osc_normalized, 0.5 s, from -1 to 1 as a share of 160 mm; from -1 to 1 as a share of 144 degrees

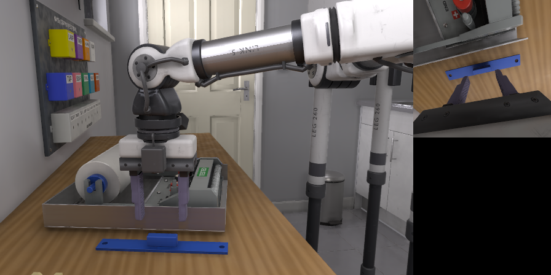R 693 80 63, 0 -1 -100, -85 53 0, 58. Base. Camera 861 565 278, -45 -87 -19, -89 46 -1

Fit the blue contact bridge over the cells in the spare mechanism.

[0.001, -0.004, -0.075, 0.000, 0.000, 0.002, -0.06, 0.000, 0.000, 0.000]
